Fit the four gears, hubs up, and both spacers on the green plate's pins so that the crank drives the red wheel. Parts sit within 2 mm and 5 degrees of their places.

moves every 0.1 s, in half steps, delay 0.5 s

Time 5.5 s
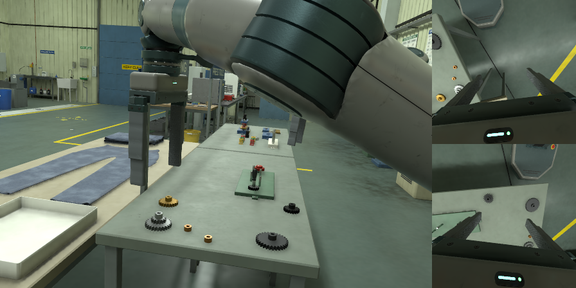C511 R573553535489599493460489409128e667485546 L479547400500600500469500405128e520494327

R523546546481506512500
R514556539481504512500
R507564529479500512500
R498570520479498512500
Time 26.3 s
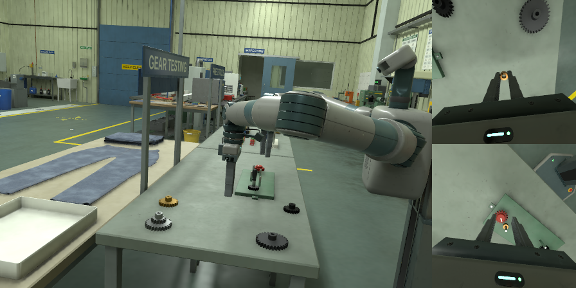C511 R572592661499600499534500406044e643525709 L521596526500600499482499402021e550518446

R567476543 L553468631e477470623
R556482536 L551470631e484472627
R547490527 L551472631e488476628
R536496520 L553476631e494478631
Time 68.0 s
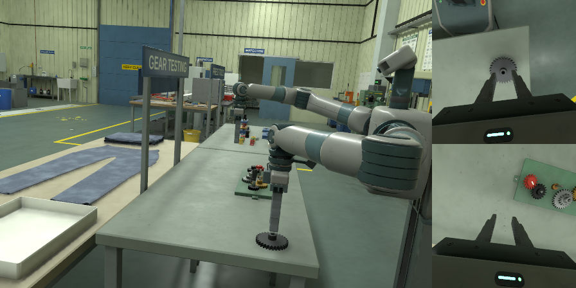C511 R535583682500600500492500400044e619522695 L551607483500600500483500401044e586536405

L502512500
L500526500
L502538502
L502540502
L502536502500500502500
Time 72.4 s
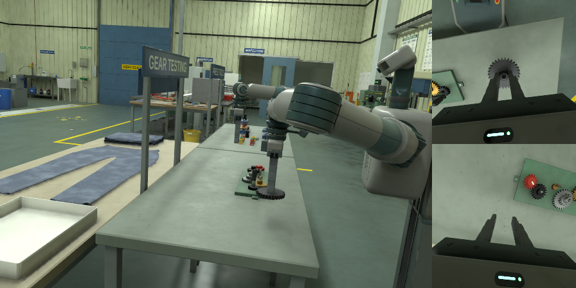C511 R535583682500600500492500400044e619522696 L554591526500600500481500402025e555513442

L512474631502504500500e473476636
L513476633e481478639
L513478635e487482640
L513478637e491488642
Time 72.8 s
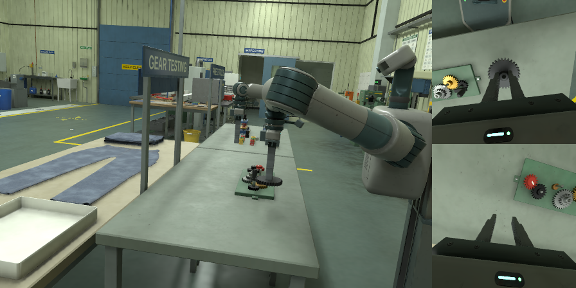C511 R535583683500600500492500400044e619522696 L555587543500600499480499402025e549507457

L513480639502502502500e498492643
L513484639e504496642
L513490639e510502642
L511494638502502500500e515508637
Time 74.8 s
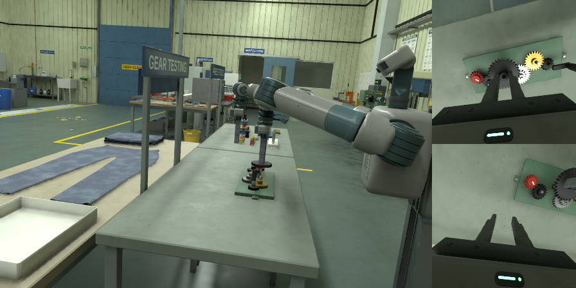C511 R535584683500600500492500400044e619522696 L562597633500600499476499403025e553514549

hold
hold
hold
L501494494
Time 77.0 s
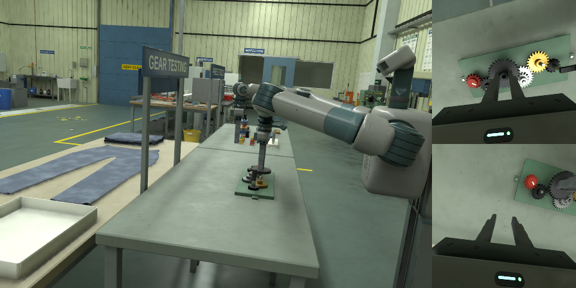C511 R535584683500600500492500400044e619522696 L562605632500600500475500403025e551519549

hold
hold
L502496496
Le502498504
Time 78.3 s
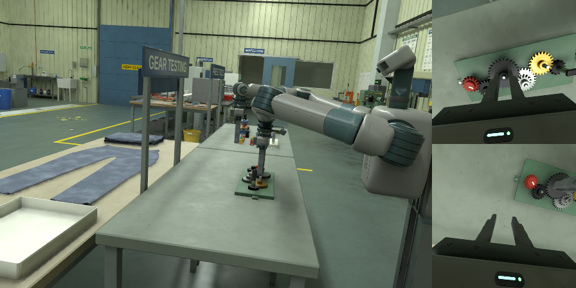C511 R535584683500600500492500400044e619522696 L562609632500600500475500403025e551520550

L502454496
L502420498
L502392498
L502372498
L502370496
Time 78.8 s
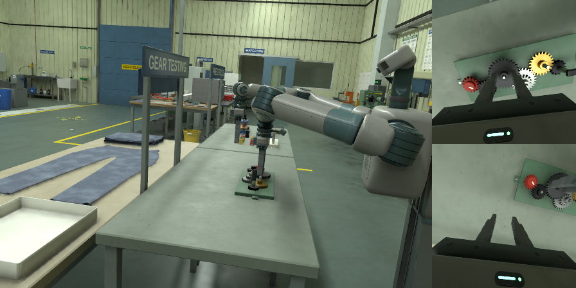C511 R535584683500600500492500400044e619522696 L562609632500600500475500403044e551520550

L502382496
L502402496e518452498
L502426498
L502448498
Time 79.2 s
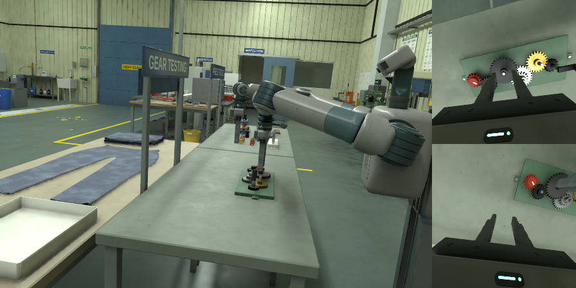C511 R535583683500600500492500400044e619522696 L562597632500600500475500403044e553513548

L502468498
hold
hold
hold
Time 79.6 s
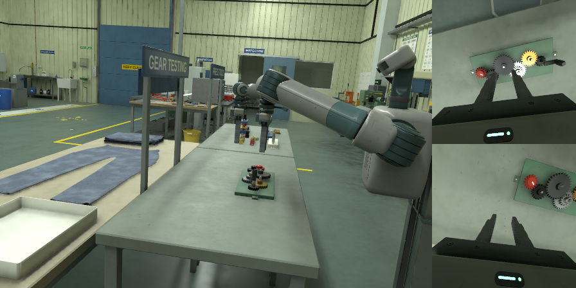C511 R535583683500600500492500400044e619522696 L562579632500600500475500403044e555504547

hold
hold
hold
hold
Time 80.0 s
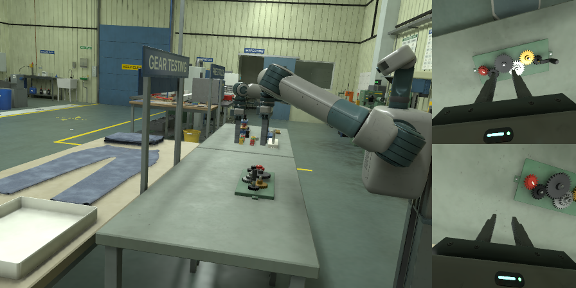C511 R535583683500600500492500400044e619522696 L562574632500600500475500403044e556502547

hold
hold
hold
hold
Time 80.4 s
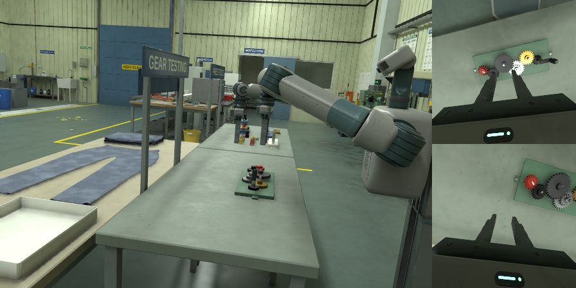C511 R535583683500600500492500400044e619522696 L562574632500600500475500403044e556502547

hold
hold
hold
hold
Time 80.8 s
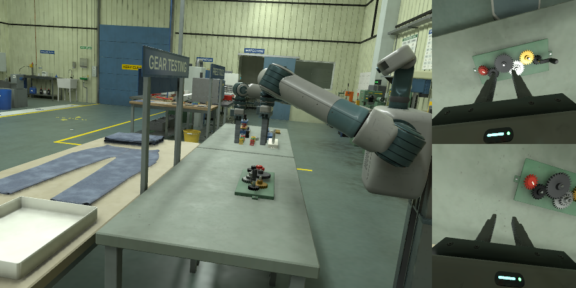C511 R535583683500600500492500400044e619522696 L562574632500600500475500403044e556502547

done
